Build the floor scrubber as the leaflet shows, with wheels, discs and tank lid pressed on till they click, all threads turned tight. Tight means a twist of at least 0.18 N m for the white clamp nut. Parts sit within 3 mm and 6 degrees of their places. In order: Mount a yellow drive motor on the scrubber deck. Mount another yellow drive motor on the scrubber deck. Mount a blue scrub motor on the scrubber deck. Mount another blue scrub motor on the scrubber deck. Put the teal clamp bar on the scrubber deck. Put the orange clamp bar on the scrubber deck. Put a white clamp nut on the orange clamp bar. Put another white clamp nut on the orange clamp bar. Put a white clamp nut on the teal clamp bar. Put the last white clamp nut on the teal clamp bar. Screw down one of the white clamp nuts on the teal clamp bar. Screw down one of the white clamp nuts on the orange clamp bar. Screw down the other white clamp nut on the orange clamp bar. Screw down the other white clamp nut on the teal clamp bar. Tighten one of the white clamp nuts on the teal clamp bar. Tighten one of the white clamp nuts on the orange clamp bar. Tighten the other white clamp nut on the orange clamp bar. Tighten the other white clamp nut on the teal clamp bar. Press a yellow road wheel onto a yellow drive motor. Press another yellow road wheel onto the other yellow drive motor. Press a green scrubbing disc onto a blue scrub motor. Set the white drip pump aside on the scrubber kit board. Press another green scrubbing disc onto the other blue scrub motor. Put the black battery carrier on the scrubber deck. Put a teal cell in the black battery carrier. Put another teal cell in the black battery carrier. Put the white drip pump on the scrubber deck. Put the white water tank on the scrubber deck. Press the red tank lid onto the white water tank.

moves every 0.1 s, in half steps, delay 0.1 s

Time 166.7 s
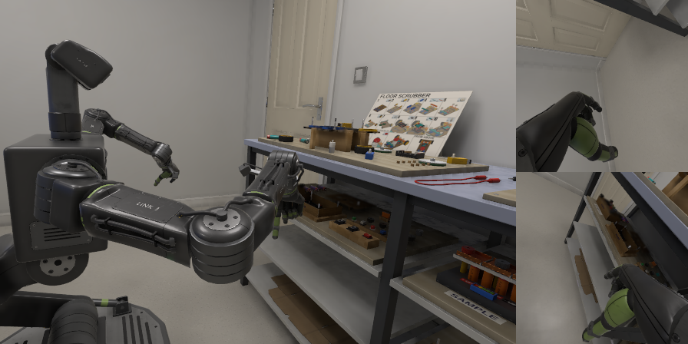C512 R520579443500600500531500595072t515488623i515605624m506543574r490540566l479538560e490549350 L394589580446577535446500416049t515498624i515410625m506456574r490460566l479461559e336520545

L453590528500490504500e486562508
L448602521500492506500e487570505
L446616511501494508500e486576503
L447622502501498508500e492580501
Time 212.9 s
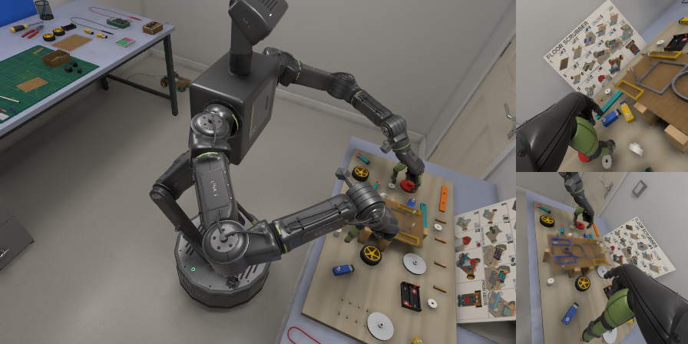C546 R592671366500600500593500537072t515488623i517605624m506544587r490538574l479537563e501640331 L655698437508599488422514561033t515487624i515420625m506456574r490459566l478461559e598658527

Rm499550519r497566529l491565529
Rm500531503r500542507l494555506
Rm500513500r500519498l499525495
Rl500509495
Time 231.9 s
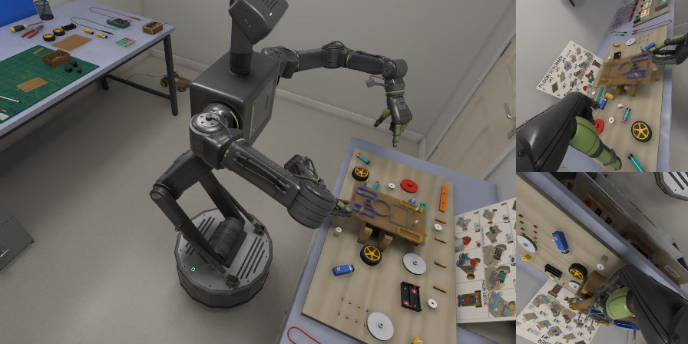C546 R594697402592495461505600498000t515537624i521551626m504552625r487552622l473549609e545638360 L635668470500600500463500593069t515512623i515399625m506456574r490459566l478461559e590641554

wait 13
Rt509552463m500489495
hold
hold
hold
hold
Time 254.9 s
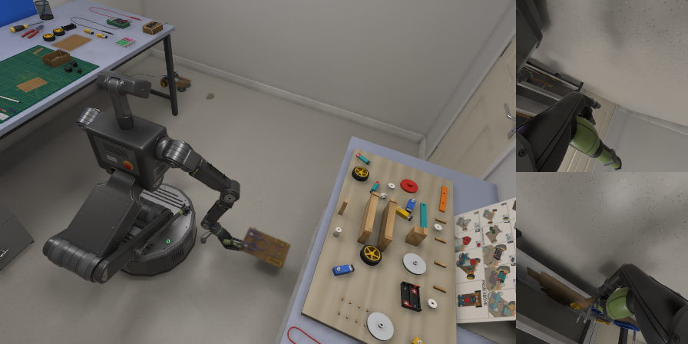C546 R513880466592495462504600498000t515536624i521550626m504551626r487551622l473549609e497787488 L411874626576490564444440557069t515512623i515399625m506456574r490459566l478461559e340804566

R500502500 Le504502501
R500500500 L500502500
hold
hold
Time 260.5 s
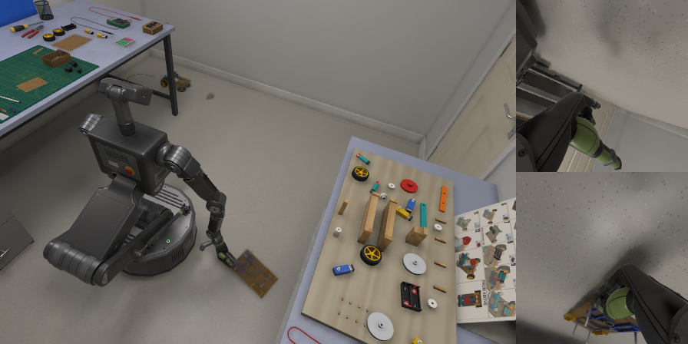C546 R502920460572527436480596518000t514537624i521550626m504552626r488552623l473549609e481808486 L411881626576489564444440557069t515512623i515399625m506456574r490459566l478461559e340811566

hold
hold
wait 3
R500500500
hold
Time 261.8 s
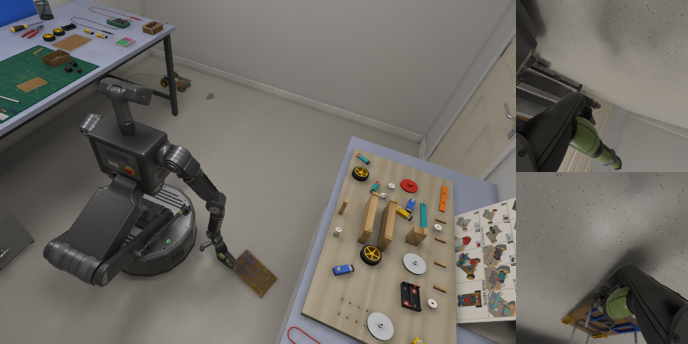C546 R501921460572530437478596519000t515537624i521550626m505552626r488552623l473549609e481808486 L411881626576489564444440557069t515512623i515399625m506456574r490459566l478461559e340811566

R489500480503496503500
R491500481503496503500
R491500483
R489498480501496502500
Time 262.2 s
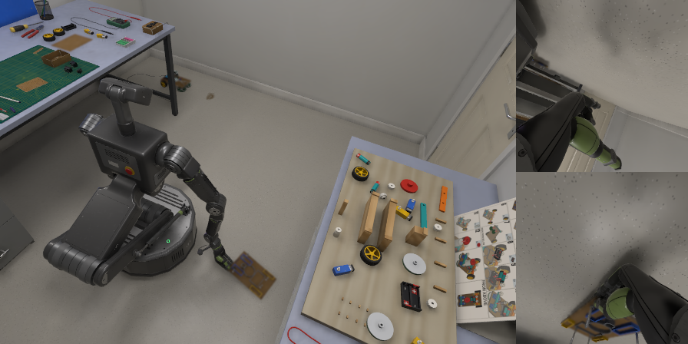C546 R499922456573532440475595520000t515537624i521550626m505552626r488552623l473549609e481808483 L411881626576489564444440557069t515512623i515399625m506456574r490459566l478461559e340811566

R489498480503496503500
R491500481503496503500
R490500484
R493500489
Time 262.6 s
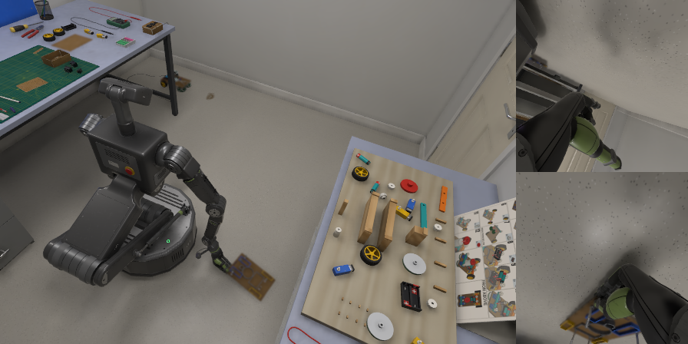C546 R497922452574534442473594521000t515537624i521551626m505552626r488552623l473549609e481807481 L411881626576489564444440557069t515512623i515399625m506456574r490459566l478461559e340811566

R497498497502500501500
R500498500
hold
hold
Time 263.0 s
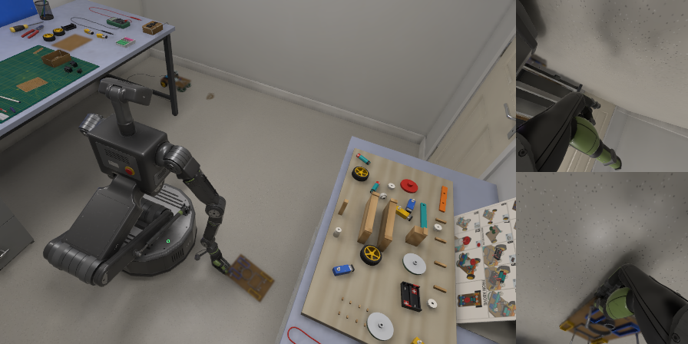C546 R496922450575535443472594521000t515537624i521551626m505552626r488552623l473549609e481807480 L411881626576489564444440557069t515512623i515399625m506456574r490459566l478461559e340811566

hold
B500499500
B500498500
B500496500
B500495500
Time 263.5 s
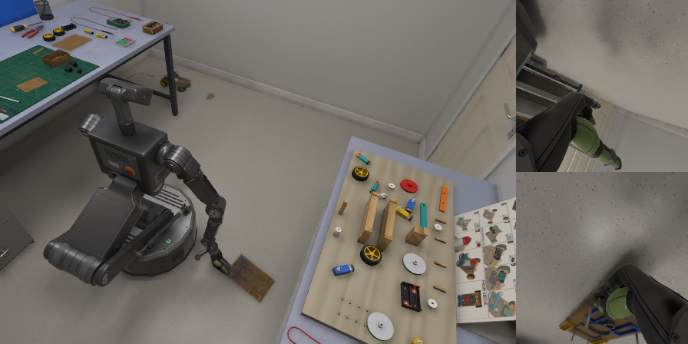C546 R496922450575535443472594521000t515537624i521551626m505552626r487552623l473549609e481808480 L411881626576489564444440557069t515512623i515399625m506456574r490459566l478461559e340811565

B500495500
B500494500
R500498500 B500493500
B500492500
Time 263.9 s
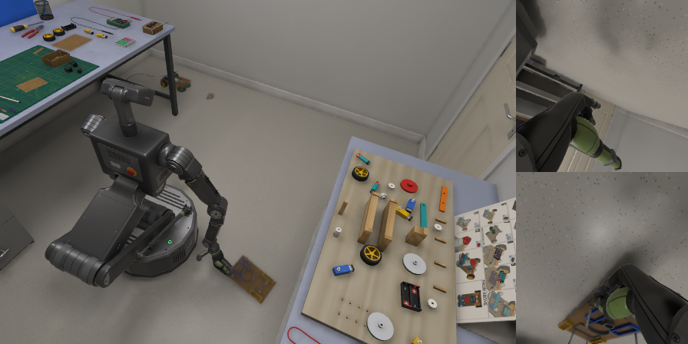C546 R498922449575535443472594521000t515537624i521551626m505552626r487552623l473549609e483808479 L414881625576489564444440557069t515512623i515399625m506456574r490459566l478461559e342811565

B500492500
B500491500
B500490500
B500489500
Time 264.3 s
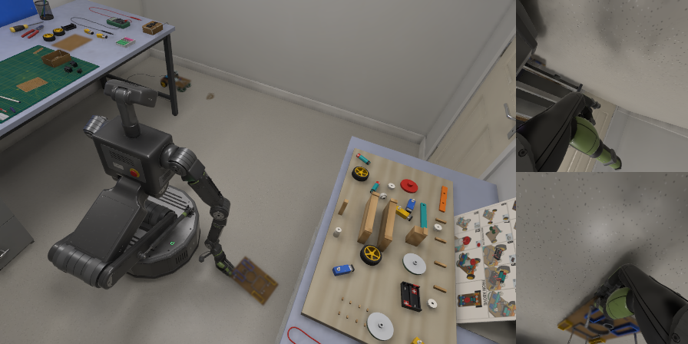C546 R502922448574535443472594521000t515537624i521551626m505552626r487552623l473549609e486808477 L417881623576489564444440557069t515512623i515399625m506456574r490459566l478461559e346811563

Rt509550466m500489494r502489495 B500489500
B500488500
B500487500
B500487500
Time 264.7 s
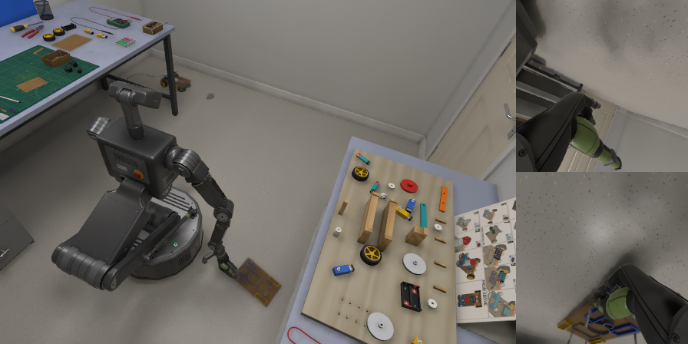C546 R506922446574535443472594521000t515537624i521551626m503552626r488552623l473549609e491808476 L422881621576489564444440557069t515512623i515399625m506456574r490459566l478461559e350811561

B500486500
B500485500
B500485500
Rm502488493 B500485500
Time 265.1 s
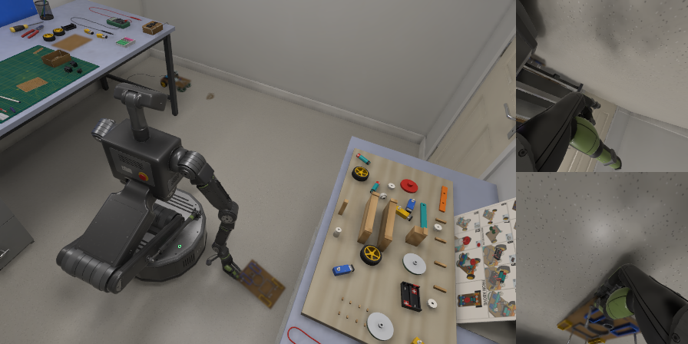C546 R512922443574535443472594521000t515537624i521551626m502552626r488552623l473549609e496808473 L427881619576489564444440557069t515512623i515399625m506456574r490459566l478461559e356811559

B500484500
B500484500
B500483500
B500483500
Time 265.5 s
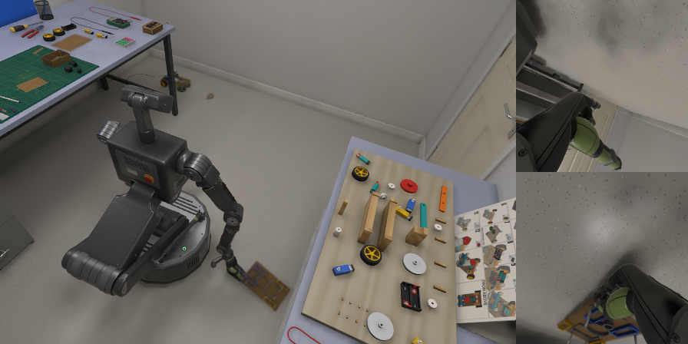C546 R519922441574535443472594521000t515537624i521551626m501551626r488552623l473549609e503808471 L434881616576489564444440557069t515512623i515399625m506456574r490459566l478461559e362811556

B500483500
Rm504487492 B500483500
B500483500
B500483500
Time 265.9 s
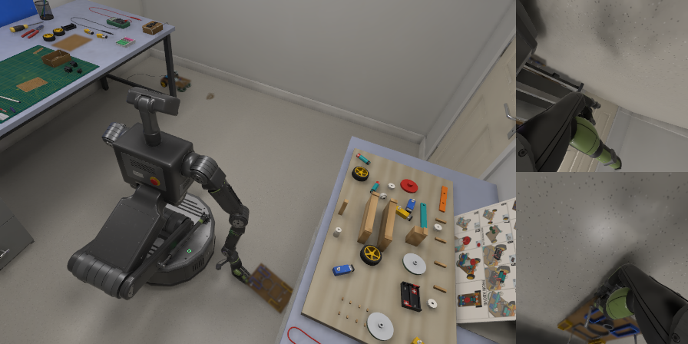C546 R526922438574535443472594521000t515537624i521551626m502551626r488552623l473549609e510808468 L441881613576489564444440557069t515512623i515399625m506456574r490459566l478461559e369811554

Rm502488493 B500483500
B500482500
B500482500
Rm504487492r501490495 B500483500
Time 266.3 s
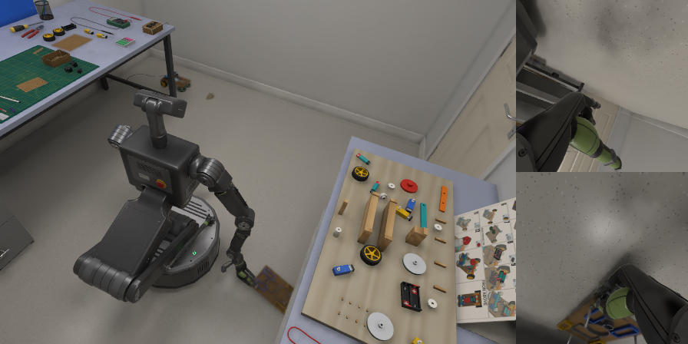C546 R533922435574535443472594521000t515537624i521551626m501551626r488551623l473549609e517808465 L448881611576489564444440557069t515512623i515399625m506456574r490459566l478461559e376811551

B500483500
B500483500
B500483500
Rm502488493 B500484500
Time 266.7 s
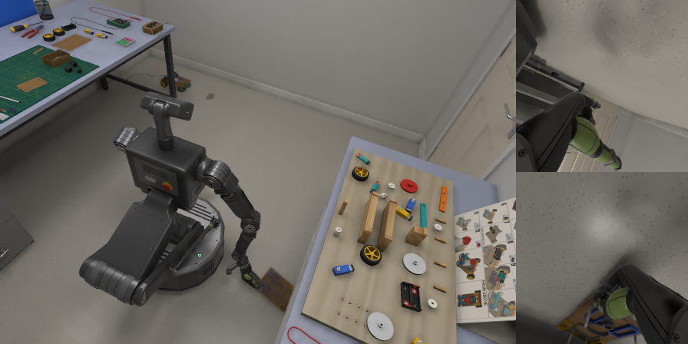C546 R539922432574535443472594521000t515537624i521551626m503551626r487551623l473549609e524808462 L455881608576489564444440557069t515512623i515399625m506456574r490459566l478461559e383811548

B500485500
B500485500
Rt508550467m504487492 B500485500
B500485500
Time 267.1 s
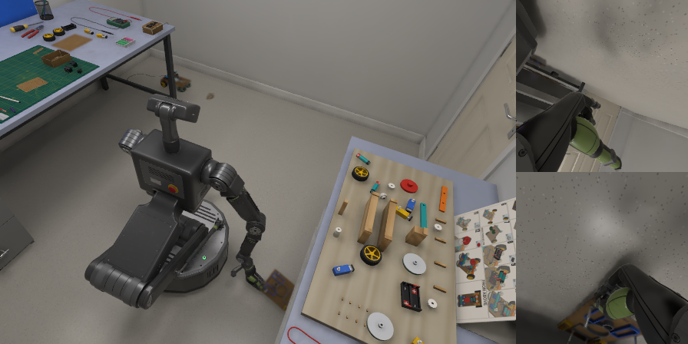C546 R546922430574535443472594521000t515537624i521551626m501551626r487551623l473549609e530808459 L461881605576489564444440557069t515512623i515399625m506456574r490459566l478461559e389811545

B500486500
B500487500
B500488500
B500488500
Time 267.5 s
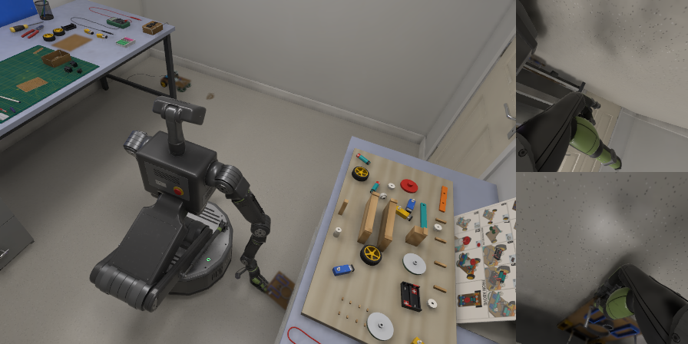C546 R551922427574535443472594521000t515537624i521551626m503551626r487551623l473549609e536808457 L466881603576489564444440557069t515512623i515399625m506456574r490459566l478461559e395811543

B500488500
B500489500
B500490500
B500491500
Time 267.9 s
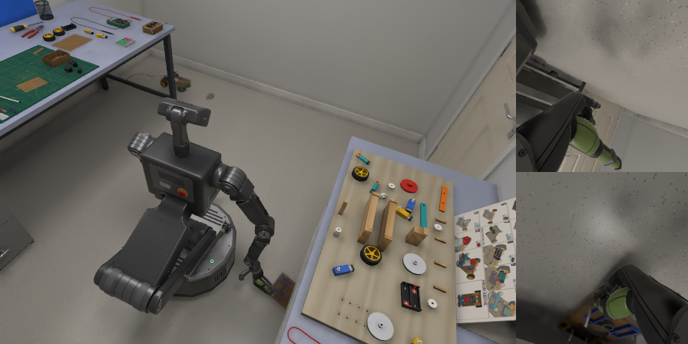C546 R556922425574535443472594521000t515537624i521551626m503551626r487551623l473549609e540808455 L471881601576489564444440557069t515512623i515399625m506456574r490459566l478461559e400811541

B500492500
B500493500
B500494500
B500494500
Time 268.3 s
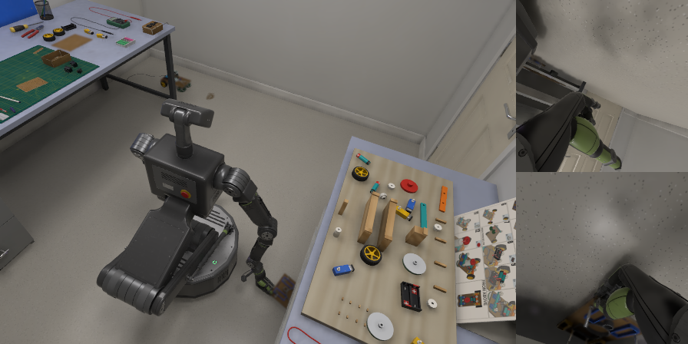C546 R559922424574535443472594521000t515537624i521551626m503551626r487551623l473549609e543808454 L474881600576489564444440557069t515512623i515399625m506456574r490459566l478461559e403811539

B500495500
B500496500
B500497500
hold
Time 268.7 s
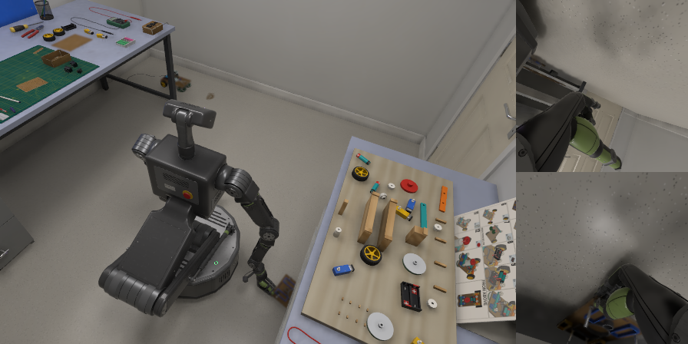C546 R561922423574535443472594521000t515537624i521551626m503551626r487551623l473549609e546808453 L476881599576489564444440557069t515512623i515399625m506456574r490459566l478461559e405811539

hold
hold
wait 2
R500498500501498502500
R502500499503498505500
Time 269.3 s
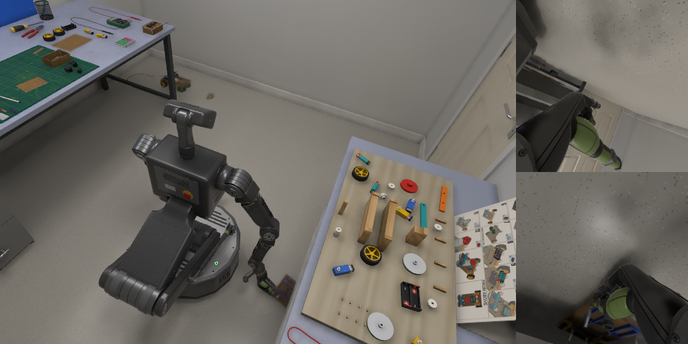C546 R561922423574535443472594521000t515537624i521551626m503551626r487551623l473549609e546808453 L476881599576489564444440557069t515512623i515399625m506456574r490459566l478461559e405811538

R504500499502498507500
R504500499502498507500
R502500499502498507500
R502500499502498507500
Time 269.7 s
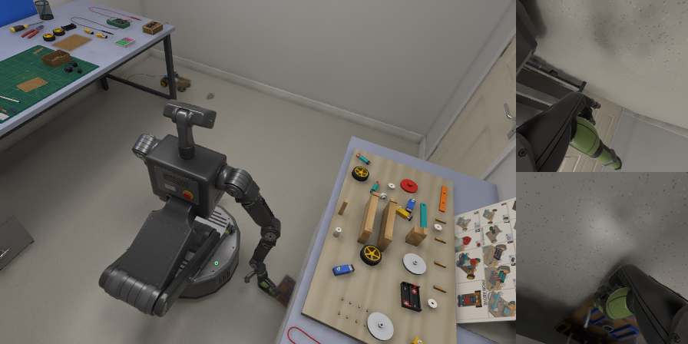C546 R561923423574539444468592522000t515537624i521551626m503551626r487551623l473549609e547807452 L476881599576489564444440557069t515512623i515399625m506456574r490459566l478461559e405811538

R502500499
R502500499503500505500
hold
hold
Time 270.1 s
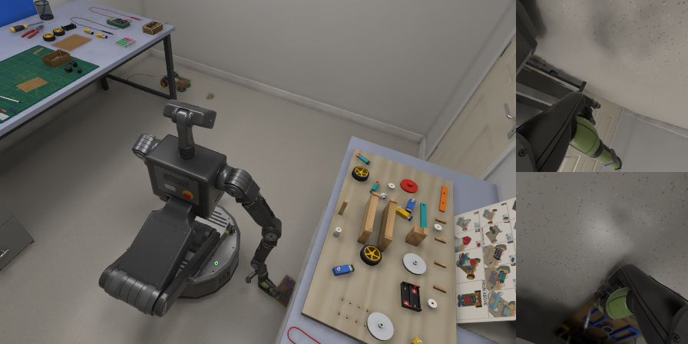C546 R562923423572542445465591522000t515537624i521551626m503551626r487551623l473549609e548806452 L476881599576489564444440557069t515512623i515399625m506456574r490459566l478461559e405811538

hold
R502500501
R507498498
R510498495
R512498495
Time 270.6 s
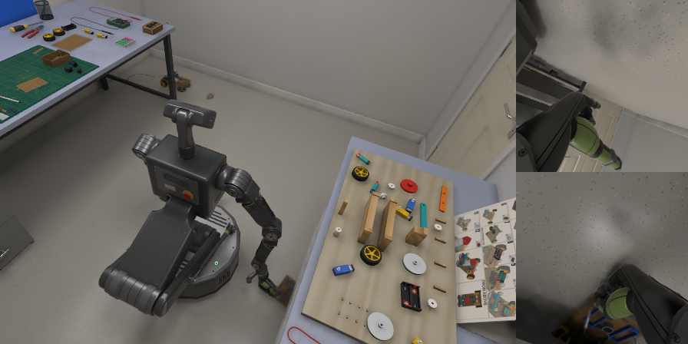C546 R562923423572542445464591522000t515538624i521551626m503551626r487551623l473549609e549806452 L476881599576489564444440557069t515512623i515399625m506456574r490459566l478461559e405811538

R509498497
R512498495
R512500495
R512500495
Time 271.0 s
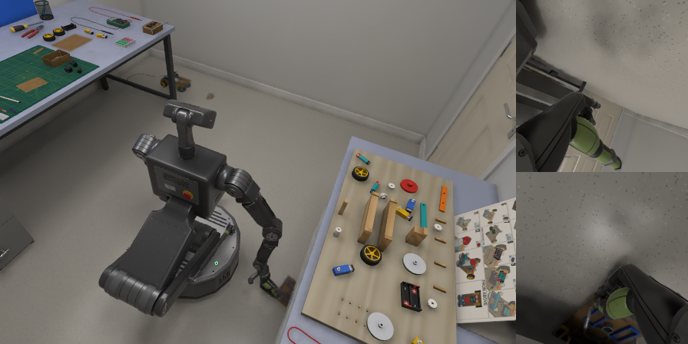C546 R564923422572542445464591522000t515538624i521551626m503551626r487551623l473549609e549805451 L476881599576489564444440557069t515512623i515399625m506456574r490459566l478461559e405811538

R509498497
R511498497
R512498495t507549467m502486491
R512498495
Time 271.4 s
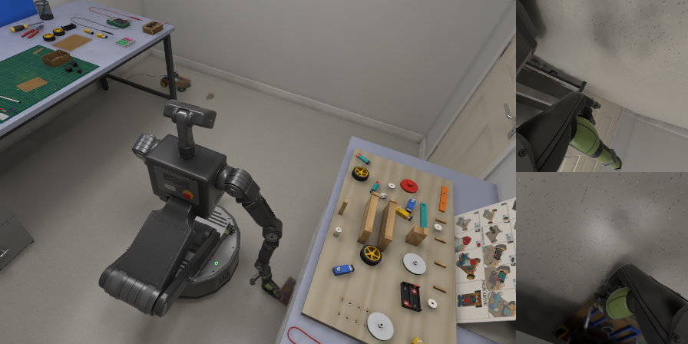C546 R567923421572542445464591522000t515538624i521551626m503551626r487551623l473549609e549805451 L476881599576489564444440557069t515512623i515399625m506456574r490459566l478461559e405811538

R512498495m501487492
R509498497m499490494r502489494
R510498495m498491495
R512498495
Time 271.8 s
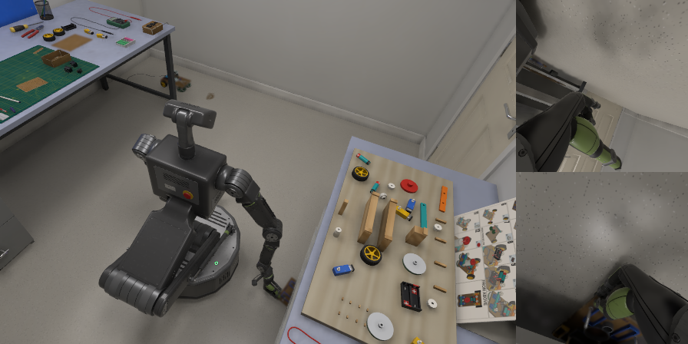C546 R569923420572542445464591522000t515538624i521551626m507552626r487552623l473549609e549805450 L476881599576489564444440557069t515512623i515399625m506456574r490459566l478461559e405811538

R512498495t507548468m499489494
R509500497
R509500497
R509498497
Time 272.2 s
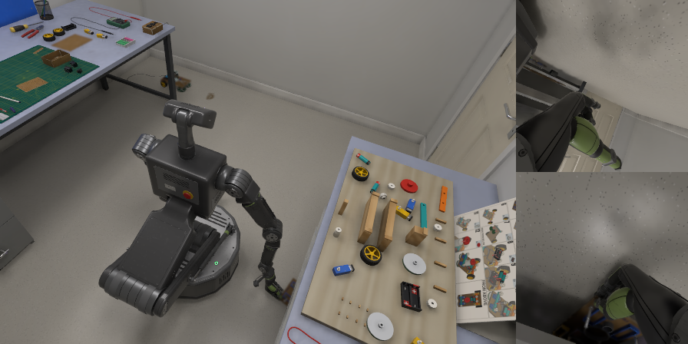C546 R571923419572542445464591522000t515538624i521551626m505552626r487552623l473549609e549805450 L476881599576489564444440557069t515512623i515399625m506456574r490459566l478461559e405811538

R512498495
R512498495502498501500
R510498495
R512498495500500500500
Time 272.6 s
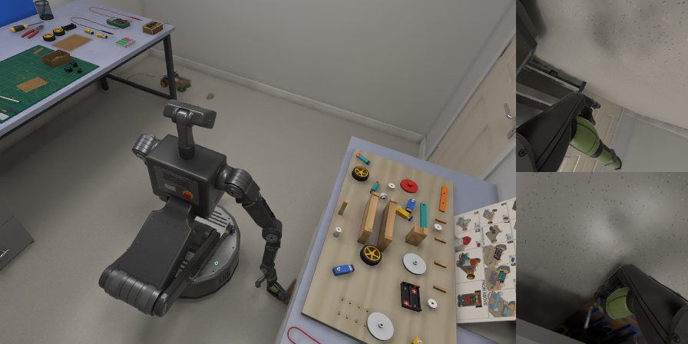C546 R574923418572542445464591522000t515538624i521551626m505552626r487552623l473549609e548805450 L476881599576489564444440557069t515512623i515399625m506456574r490459566l478461559e405811538

R514498496
R511500497
R512498495
R509498497
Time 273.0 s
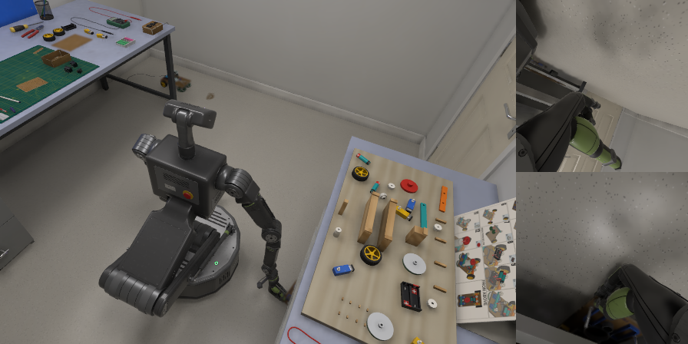C546 R576923416572542445464591522000t515538624i521551626m505552626r487552623l473549609e548806449 L476881599576489564444440557069t515512623i515399625m506456574r490459566l478461559e405811538

R511498497
R511498497
R512498495
R512498495
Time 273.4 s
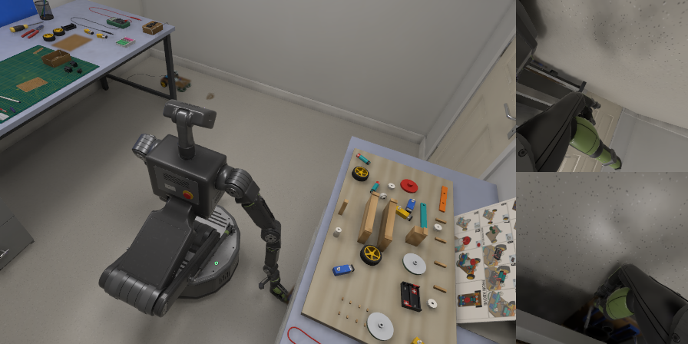C546 R578923416572542445464591522000t515538624i521551626m505552626r487552623l473549609e547806449 L476881599576489564444440557069t515512623i515399625m506456574r490459566l478461559e405811538

R509500497
R512498495
R509498497
R511498497
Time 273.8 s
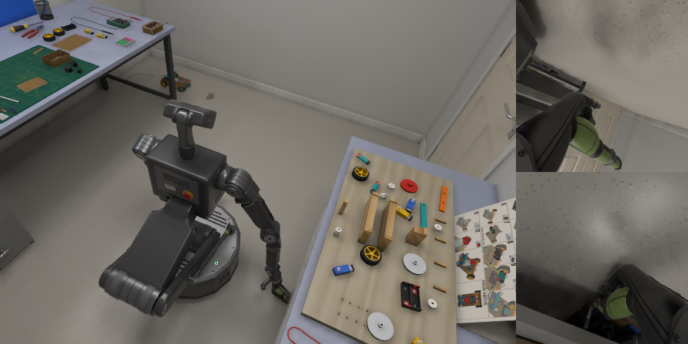C546 R580923415572542445464591522000t515538624i521551626m505552626r487552623l473549609e546807449 L476881599576489564444440557069t515512623i515399625m506456574r490459566l478461559e405811538

R509500497
R512498495
R509498497
hold
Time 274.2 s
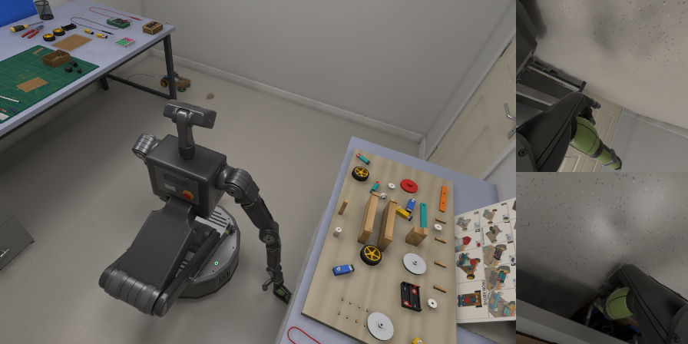C546 R583923414572542445464591522000t515538624i521551626m505552626r487552623l473549609e545807449 L476881599576489564444440557069t515512623i515399625m506456574r490459566l478461559e405811538

hold
hold
R500500500
R499500498 B501499500
R495498494 B503498500
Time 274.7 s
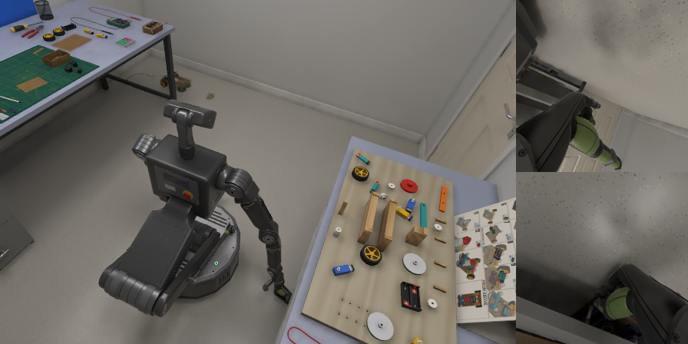C546 R583923413572542445464591522000t515538624i521551626m505552626r487552623l473549609e544808449 L476881599576489564444440557069t515512623i515399625m506456574r490459566l478461559e405811538

R492498493 B505497500
R488498492 B507496500
R485500489 B508495500
R483500488t508548468i496461474m500488493r502487493 B509494500
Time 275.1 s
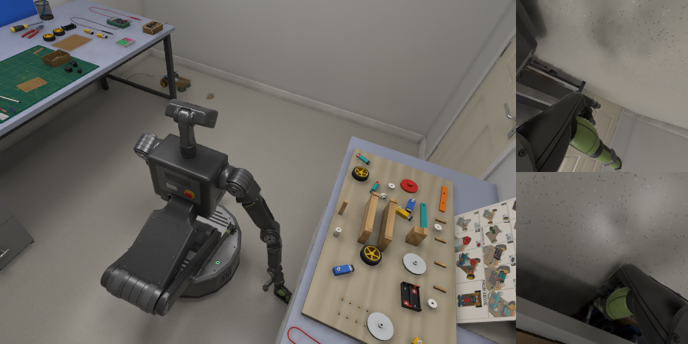C546 R583923413572542445464591522000t515538624i521551626m505552626r487552623l473549609e547807449 L478881600576489564444440557069t515512623i515399625m506456574r490459566l478461559e407811540

R479500485 B510493500
R479498485 B511492500
R476498484m497490495 B512492500
R476500482 B513492500
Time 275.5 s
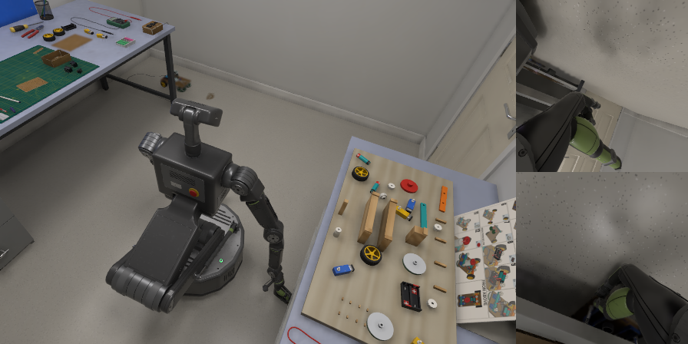C546 R583923413572542445464591522000t515538624i521551626m509552626r486551623l473549609e551807450 L482881603576489564444440557069t515512623i515399625m506456574r490459566l478461559e412811543

R474500482 B513491500
R474498482m498489494r504487493 B513491500
R474498482 B513491500
R474498482 B513491500
